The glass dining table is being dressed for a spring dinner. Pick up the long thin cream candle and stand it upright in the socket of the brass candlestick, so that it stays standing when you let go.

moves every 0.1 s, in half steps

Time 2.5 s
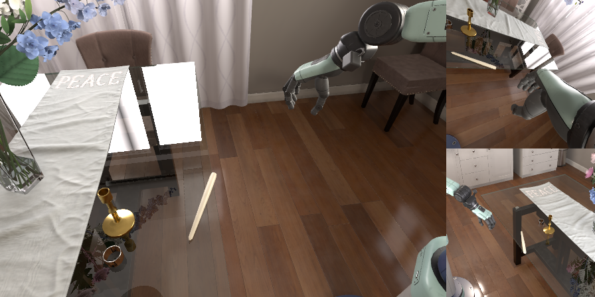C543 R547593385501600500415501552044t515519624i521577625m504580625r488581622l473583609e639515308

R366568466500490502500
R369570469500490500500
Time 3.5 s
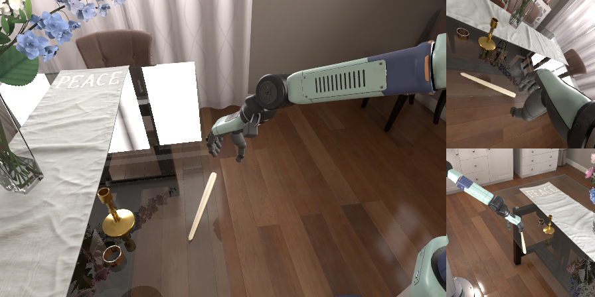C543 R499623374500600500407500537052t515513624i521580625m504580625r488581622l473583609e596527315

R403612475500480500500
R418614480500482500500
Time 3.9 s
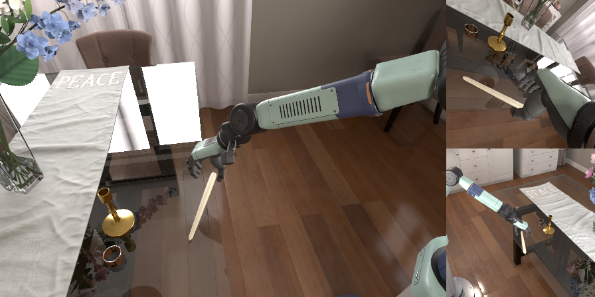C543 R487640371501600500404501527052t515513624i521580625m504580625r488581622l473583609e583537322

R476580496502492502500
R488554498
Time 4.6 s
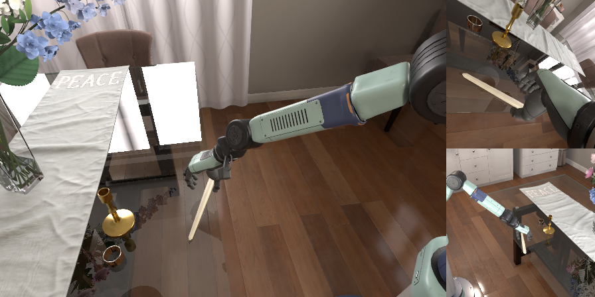C543 R484649371500600500403500525052t515513624i521580625m504580625r488581622l473583609e578541327

R500512502t500505500i500495500m500495500r500495500l500494500
R500524502
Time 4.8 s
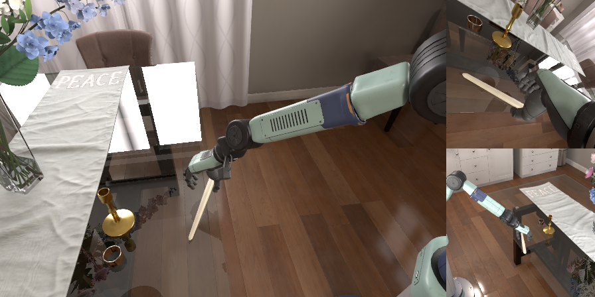C543 R484650371500600500403500525049t515515624i521579625m504579625r488580622l473581609e578542327

R501538504t500505500i500495500m500495500r500495500l500495500
R502548502t500504500i500496500m500496500r500496500l500497500
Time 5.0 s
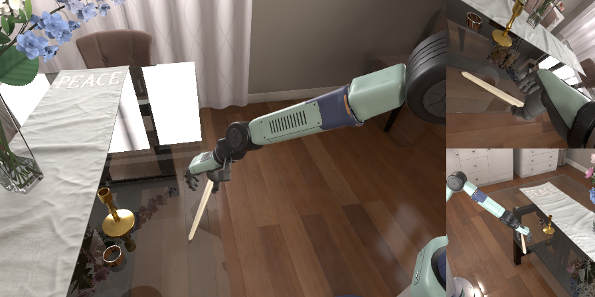C543 R484652371500600500403500525042t515518624i521575625m504575625r488576622l473577609e578543329

R500548502t500504500m500499500
R500544500t501514498i500493499m500496499
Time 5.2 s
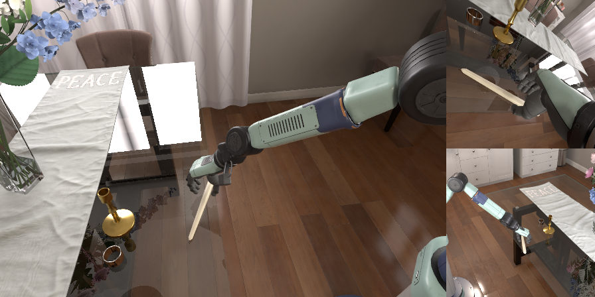C543 R485656371500600500403500525038t515520624i521573625m504573625r488574622l473575609e577544330

R500534500t500504500i500497500m500498500
R500526500t499498500i500501500m500499500
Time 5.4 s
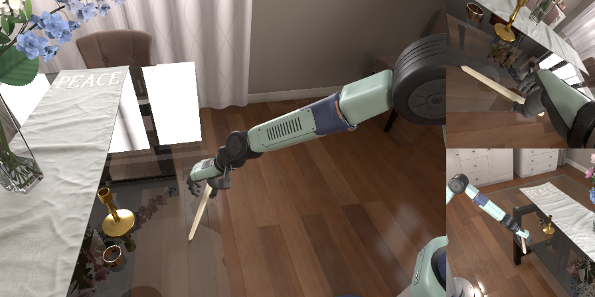C543 R485659371500600500403500525027t516528624i521569625m504571625r488574622l473575609e576546332

Rm500501501
Rm500501500
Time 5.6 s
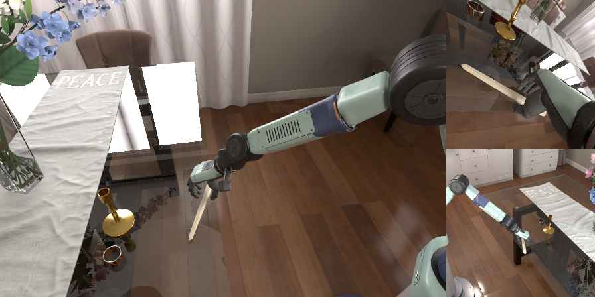C543 R484661371500600500403500525034t515523624i521572625m504572625r488574622l473575609e575546333

Rt500498500
hold
hold
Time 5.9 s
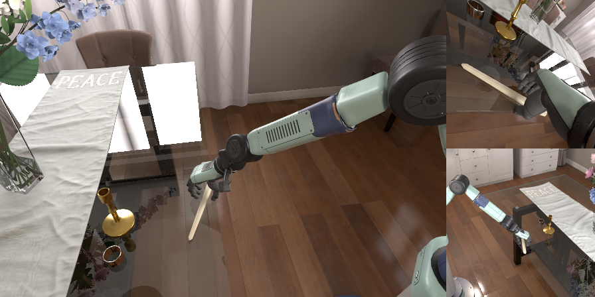C543 R484661371500600500403500525036t515521624i521572625m504572625r488574622l473575609e575546333

Rt501511500i500491500m500490500r500490500
hold
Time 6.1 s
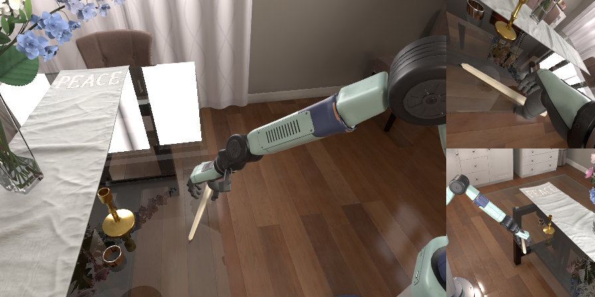C543 R484661371500600500403500525032t515523624i521570625m504570625r488571622l473575609e575546333

Ri500492500
hold
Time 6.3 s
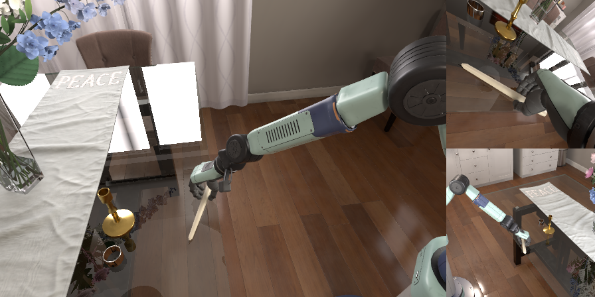C543 R484661371500600500403500525018t516531624i521564625m504563625r488564622l473575609e575546333

Rt500503500m500498500
Rt500505500m500497499
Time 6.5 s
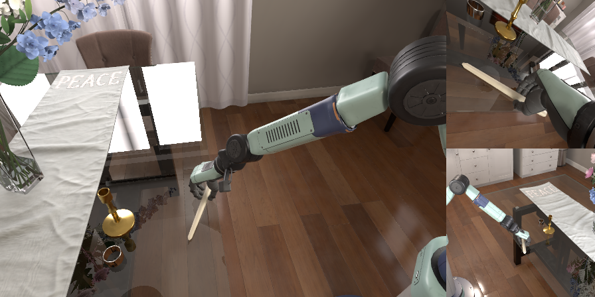C543 R484661371500600500403500525017t516531624i521563625m504563626r488564622l473575609e575546333

Rt500506500i500499500
Rt500507499i500498500m500496499
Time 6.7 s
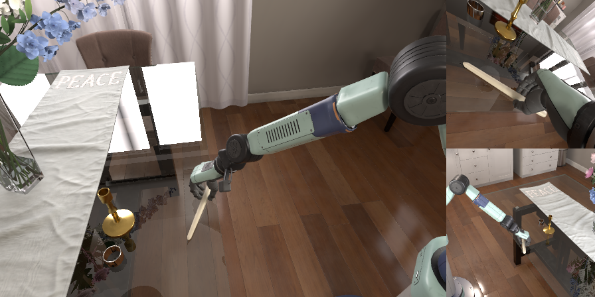C543 R484661371500600500403500525016t516532625i521563626m504563626r488564622l473575609e575546333

Rt500507498
Rt500508497i500496499m500496498
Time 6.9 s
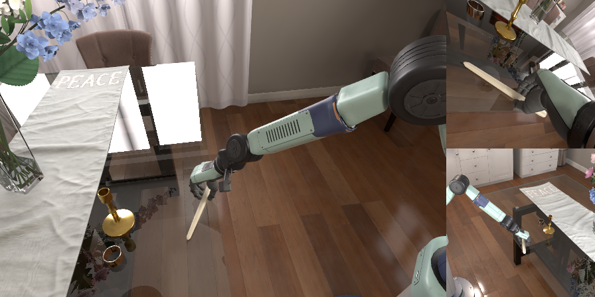C543 R485661371500600500403500525015t516532625i521563626m504563626r488564622l473575609e575546333

hold
hold
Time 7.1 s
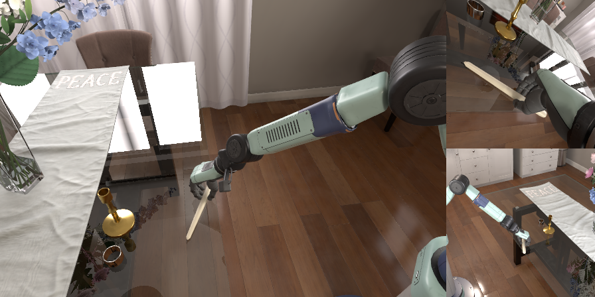C543 R485661371500600500403500525015t516533625i521562626m504562625r488564622l473575609e575546333

hold
R500480500498500500500
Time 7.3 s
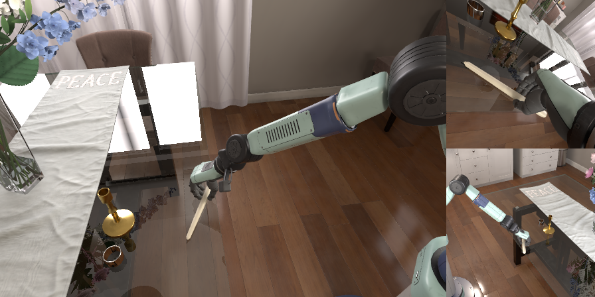C543 R484661371500600500403500525015t516533624i521562626m504562625r488564622l473575609e575546333

R498458502496500501500
R496430501489502506500
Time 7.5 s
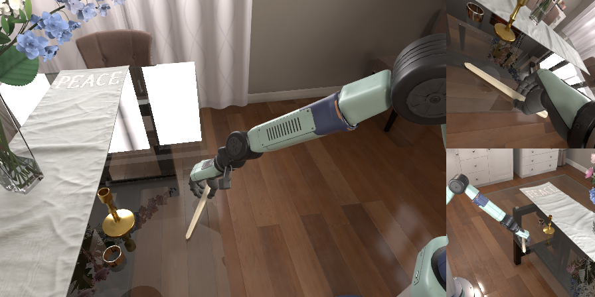C543 R484658371500600499403500525014t516533624i521562626m504562625r488564622l473575609e576546332

R492414501478506512500e538468513
R486400502466508518500e548468529
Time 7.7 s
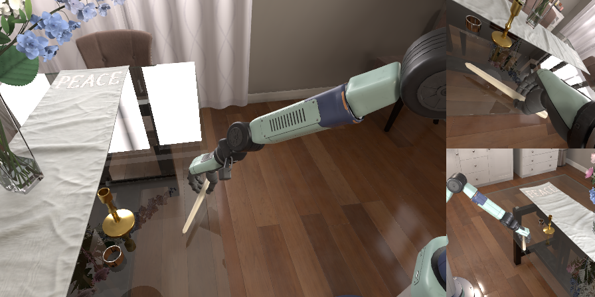C543 R484651371496600494404498527014t516533624i521562626m504562625r488564622l473575609e579543333

R479394502459510523500
R469390501455512527500
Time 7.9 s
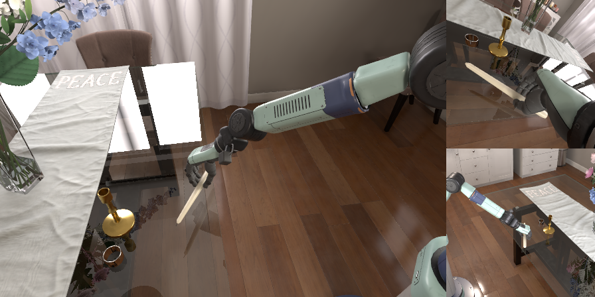C543 R482643371490598483405495530014t516533624i521562626m504562625r488564622l473575609e582541335

R464390500455512527500
R456394496453512526500
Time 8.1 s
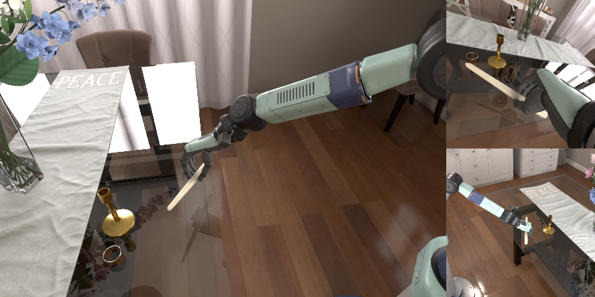C543 R479635370482594472406492534014t516533624i521562626m504562625r488564622l473575609e586540338

R452398496455512527500
R446404495453512526500
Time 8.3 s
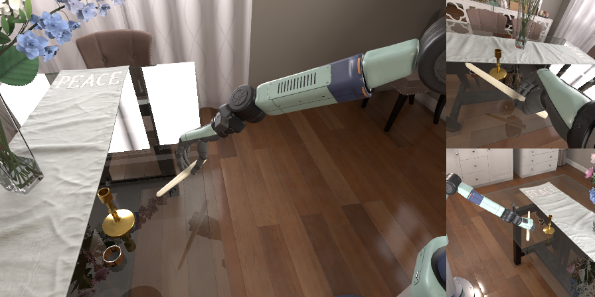C543 R475626369475589462408490538014t516533624i521562626m504562625r488564622l473575609e588539341

R441410492455512527500
R437418491453512526500
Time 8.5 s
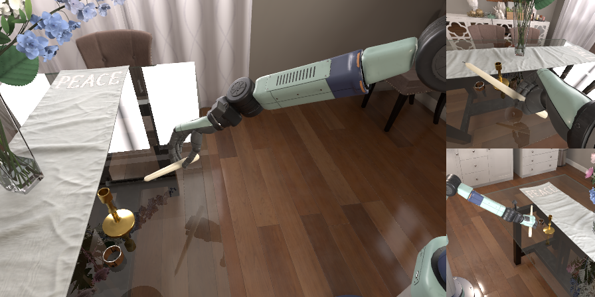C543 R470619368468582452410489542014t516533624i521562626m504562625r488564622l473575609e588540344

R433424490452512528500
R431430490452512528500
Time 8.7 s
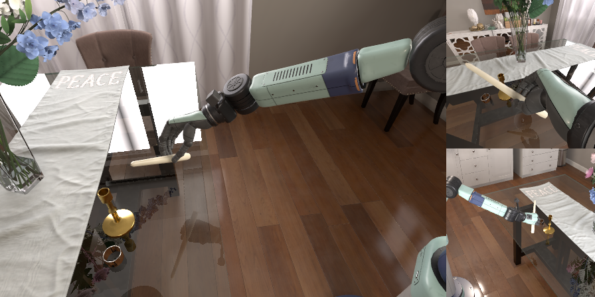C543 R464613367460573444412488546014t516533624i521562626m504562625r488564622l473575609e588542346

R427434489452512528500
R425442487455512527500e477538528
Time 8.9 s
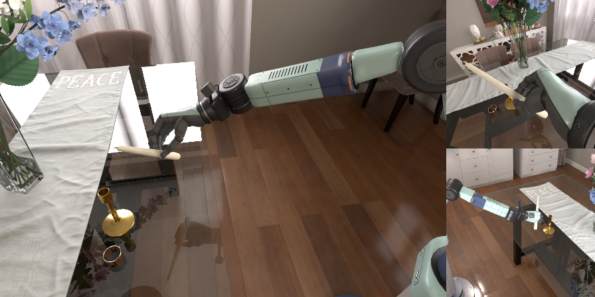C543 R458608366454562437414487550014t516533624i521562626m504562625r488564622l473575609e587544349

R423448487455514527500
R423456487455514527500
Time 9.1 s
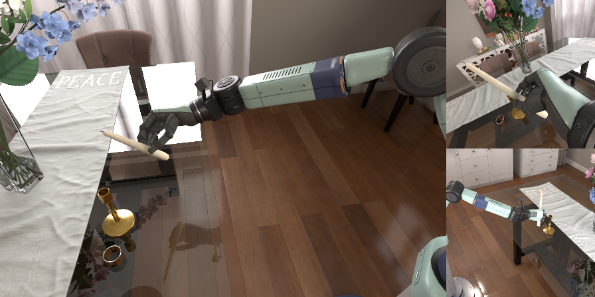C543 R452603365447551432417487555014t516533624i521562626m504562625r488564622l473575609e585547351

R424464485453514526500
R425472487453512526500
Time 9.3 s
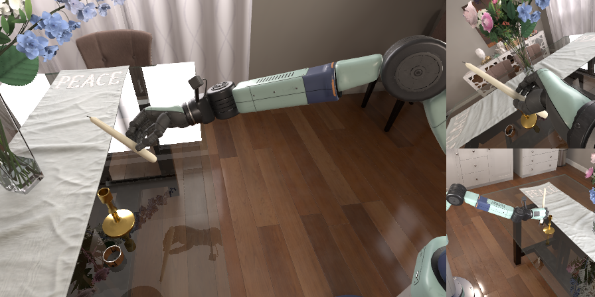C543 R446600364442538428420489559014t516533624i521562626m504562625r488564622l473575609e583551354

R425478485453512526500
R425488485453512526500
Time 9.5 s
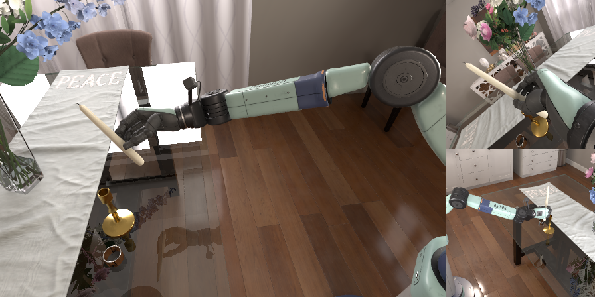C543 R440598362438525426422491562014t516533624i521562626m504562625r488564622l473575609e580556356

R430494484455512527500
R435504487459512523500
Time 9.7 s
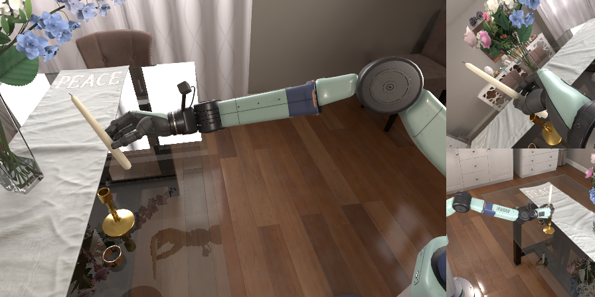C543 R435597361434512426425493566014t516533624i521562626m504562625r488564622l473575609e577562359

R443508488468510519500
R449512489478508512500
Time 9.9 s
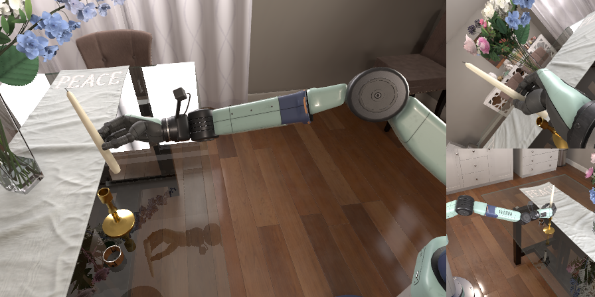C543 R430597360432502427427495568014t516533624i521562626m504562625r488564622l473575609e574568360

R455514490
R468510494
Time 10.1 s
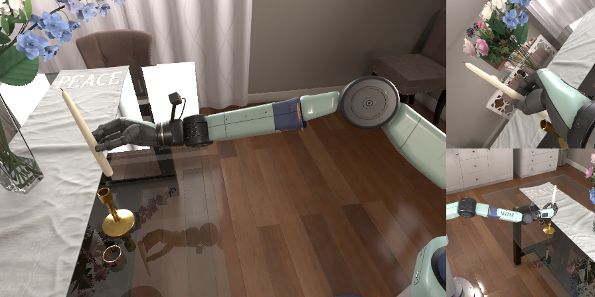C543 R427598360431498428428496569014t516533624i521562626m504562625r488564622l473575609e571572360

hold
R492502499500500500500
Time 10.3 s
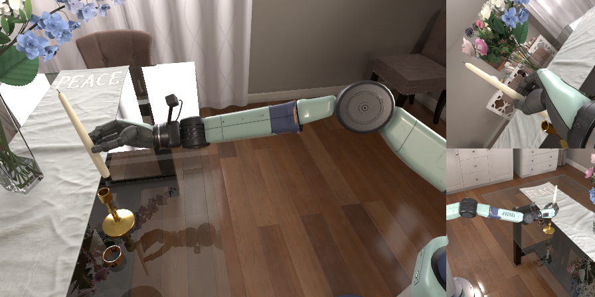C543 R425598359431498428428496569014t516533624i521562626m504562625r488564622l473575609e570574359

hold
hold
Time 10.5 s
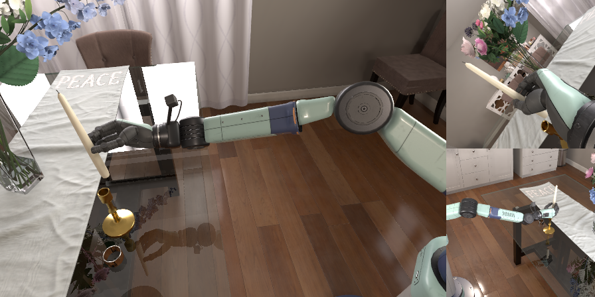C543 R425599359431498428428496569014t516533624i521562626m504562625r488564622l473575609e569575359

hold
R502502490500500502500
R501506480499500506500
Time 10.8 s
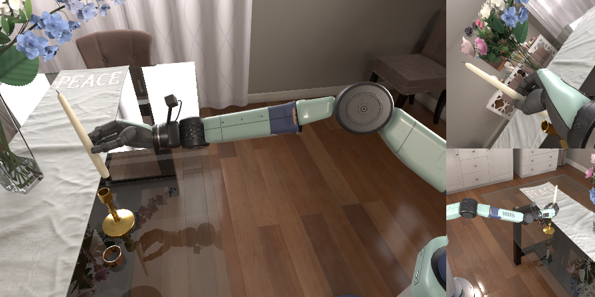C543 R425599359431498428428496569014t516533624i521562626m504562625r488564622l473575609e569575359

R501512470497500508500
R502520466496500510500
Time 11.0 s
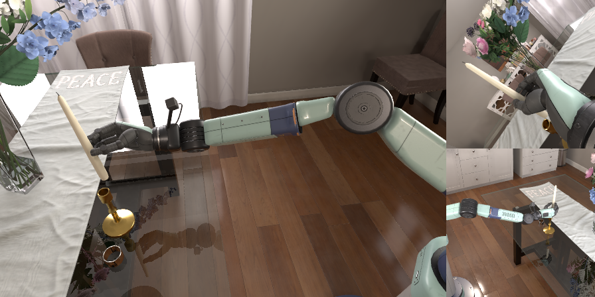C543 R425599357431496428428495569014t516533624i521562626m504562625r488564622l473575609e569575359

R502524468497500508500
R503528474497500506500
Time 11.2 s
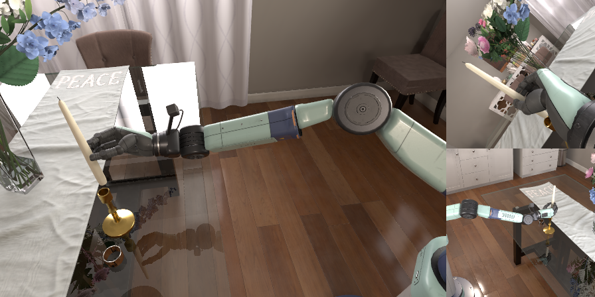C543 R425601355431494428428494569014t516533624i521562626m504562625r488564622l473575609e569576360

R501530482
R501532492
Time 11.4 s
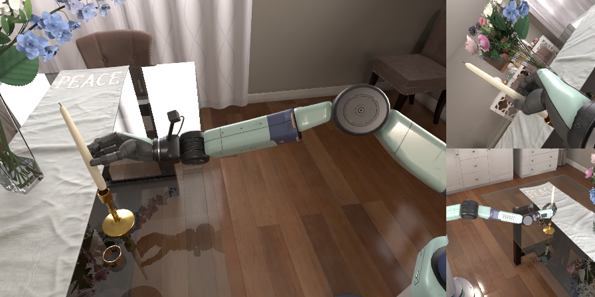C543 R425603353431493428428494569014t516533624i521562626m504562625r488564622l473575609e569578360

R501532496
R500532498
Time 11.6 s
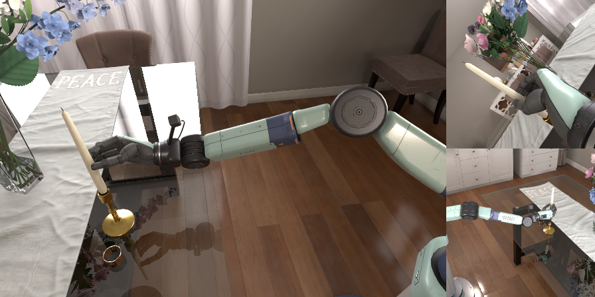C543 R425605352431493428428494569014t516533624i521562626m504562625r488564622l473575609e569579360

R500532500
R500532500
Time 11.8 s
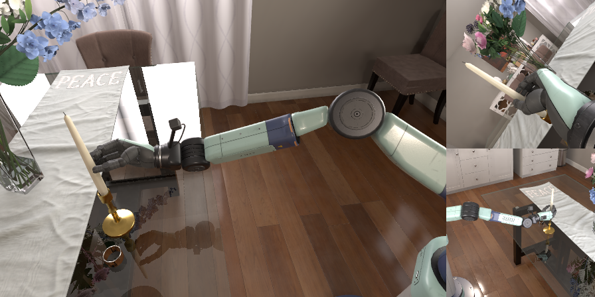C543 R425608352431492428428494569014t516533624i521562626m504562625r488564622l473575609e568580360

R500528500
R500522500
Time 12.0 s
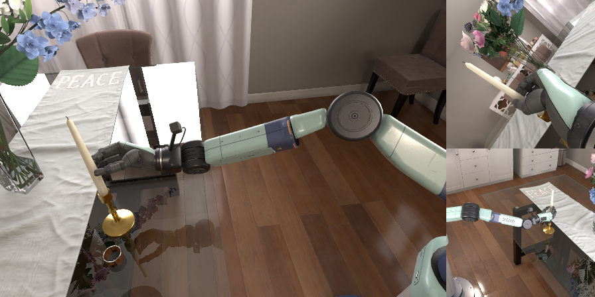C543 R425610352431493428428494569014t516533624i521562626m504562625r488564622l473575609e568582361

R500516500
hold
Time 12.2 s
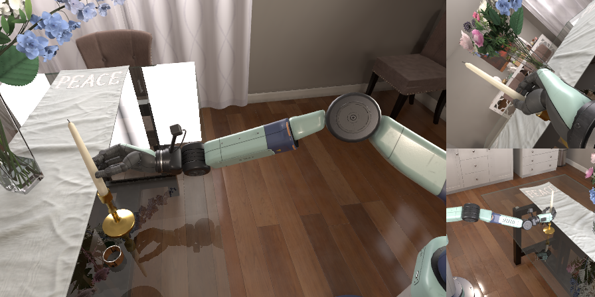C543 R425612352431492428428494569014t516533624i521562626m504562625r488564622l473575609e567583361

hold
hold
R500502500t499500500i500499500m500500501
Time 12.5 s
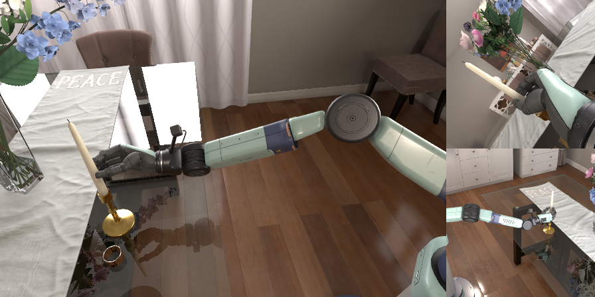C543 R425612352431492428428494569014t516533624i521562626m504562625r488564622l473575609e567583361

R500500500i500499500m500500501
Rt500499500i500501500m500501500r500501500l500501500
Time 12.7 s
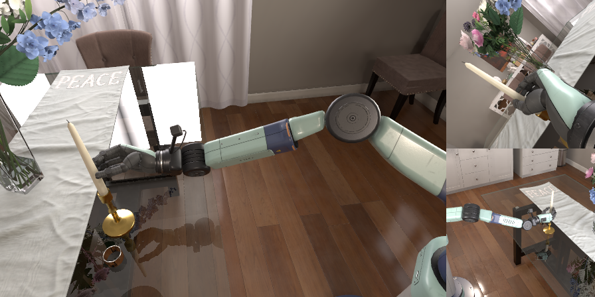C543 R425612352431492428428494569016t516532625i521563626m504563626r488564622l473575609e567583361

Rt500497500i500503500m500503499r500504500l500504500
Rt500495500i500505500m500505499r500506500l500506500
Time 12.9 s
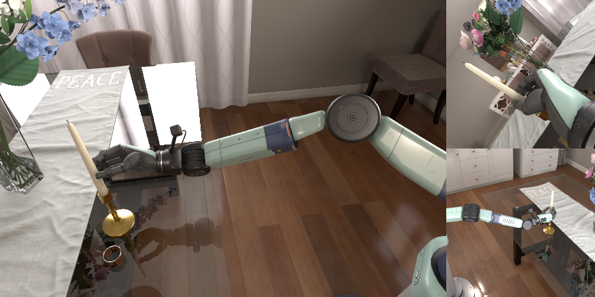C543 R425612352431492428428494569018t516531625i521564626m504564625r488565622l473576609e567583361

Rt499484500i500515500m500515500r500514500l500515499
Rt499477499i500522499m500522500r500520500l500519497
